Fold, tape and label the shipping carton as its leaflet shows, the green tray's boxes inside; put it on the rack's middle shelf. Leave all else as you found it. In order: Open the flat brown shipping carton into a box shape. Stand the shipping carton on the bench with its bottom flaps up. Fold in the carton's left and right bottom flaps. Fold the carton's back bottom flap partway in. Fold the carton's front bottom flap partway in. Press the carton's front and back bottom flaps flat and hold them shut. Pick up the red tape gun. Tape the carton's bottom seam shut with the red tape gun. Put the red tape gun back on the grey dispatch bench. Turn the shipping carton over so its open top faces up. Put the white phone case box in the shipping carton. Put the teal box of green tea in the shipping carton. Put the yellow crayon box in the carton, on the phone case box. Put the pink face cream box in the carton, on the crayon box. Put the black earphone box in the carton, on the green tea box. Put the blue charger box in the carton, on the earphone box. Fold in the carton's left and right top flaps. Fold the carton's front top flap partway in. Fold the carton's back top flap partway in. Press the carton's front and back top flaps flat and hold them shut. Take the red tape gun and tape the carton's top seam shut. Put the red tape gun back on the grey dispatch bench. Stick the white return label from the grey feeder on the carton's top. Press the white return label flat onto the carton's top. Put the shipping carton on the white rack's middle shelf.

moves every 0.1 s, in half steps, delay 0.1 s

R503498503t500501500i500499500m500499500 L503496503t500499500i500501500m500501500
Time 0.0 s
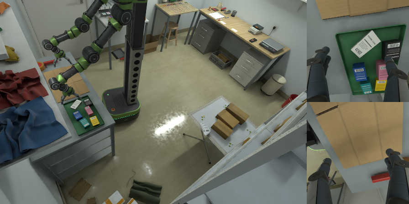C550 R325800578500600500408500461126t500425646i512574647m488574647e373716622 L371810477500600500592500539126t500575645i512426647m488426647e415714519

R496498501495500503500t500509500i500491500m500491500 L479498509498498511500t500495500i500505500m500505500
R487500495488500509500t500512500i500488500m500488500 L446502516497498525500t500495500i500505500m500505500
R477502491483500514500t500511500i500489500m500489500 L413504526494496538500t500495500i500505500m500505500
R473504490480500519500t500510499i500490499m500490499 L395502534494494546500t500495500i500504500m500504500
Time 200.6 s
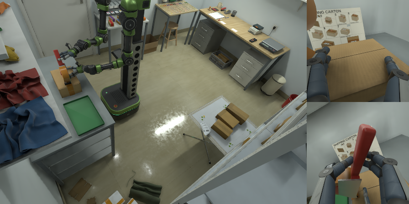C550 R342749537419528449456529585017t500483645i512519646m488514645e406763659 L347798548410522462465516592126t500575645i512426647m488426647e480764585

L525512519496452499500
L520518516505460505500t500498500
L515524511512470510500
L509524504512482510500
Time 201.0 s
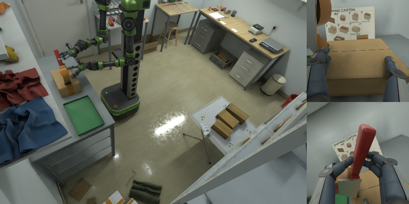C550 R342749537419528449456529585017t500483645i512519646m488514645e406763659 L350799551421522443444513582126t500575646i512426647m488426647e486764585

hold
hold
hold
hold
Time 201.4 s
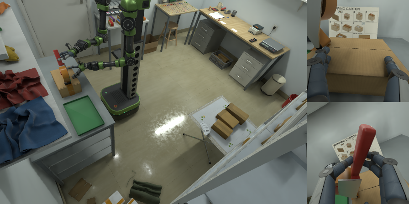C550 R342749537419528449456529585017t500483645i512519646m488514645e406763659 L351800551423522440440507580126t500575645i512426647m488426647e486764585

Ri500466482m500479490 Lt500499501
R495502505504500501500
R475502534
R452502568505500503500
R432502597505500503500
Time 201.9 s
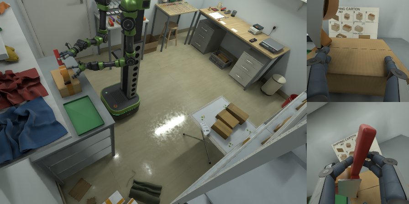C550 R340750539419529449456529585017t500483645i512519646m488514645e406763660 L351800551423521440440507580126t500575645i512426647m488427647e486764585

R423502612
R419500616505500503500 Lm500499500
R419500616507500503500
R419500616 Lm500499499
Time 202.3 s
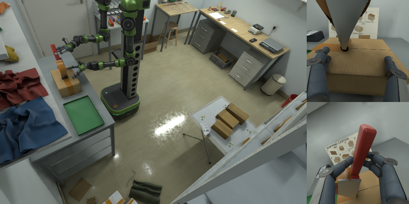C550 R329749556419529449456528585017t500483645i512519646m488514645e409764669 L351800551423521440440507580126t500575646i512426647m488426647e486764585

R419502616
R419502616505500503500
R423502614 Lm500498500
R437504592493498495500 Lm500498500
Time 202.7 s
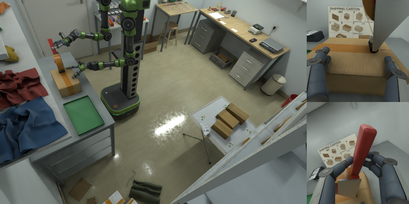C550 R317749574419529448455527585017t500483645i512520646m488514645e413764674 L351800551423521440440507580126t500575646i512426647m488426646e486764585

R452508568481496488500
R466510549469494480500
R472510539462494478500
R472510539460494476500
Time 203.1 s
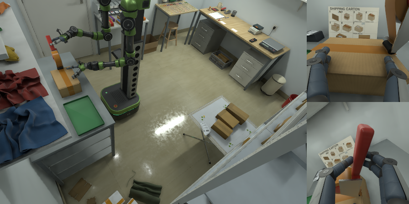C550 R309751585423529443455540580016t500483645i512518646m488514645e415764675 L351800551423521440440507580126t500575646i512426647m488426647e486764585

R468514542460494476500
R462524551460492476500 Lt500500499m500499499
R456534559458490477500
R453544566457490475500i500471484
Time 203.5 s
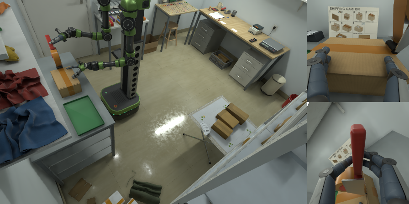C550 R305754592429525434459561568016t500482645i512516645m488514645e415764674 L351800551423522440440507580126t500575645i512426647m488426647e486764585

R453554566457490475500
R458570561459492472500 Lt500500501
R466578551461494474500i500474486m500475489
R483562526470498478500
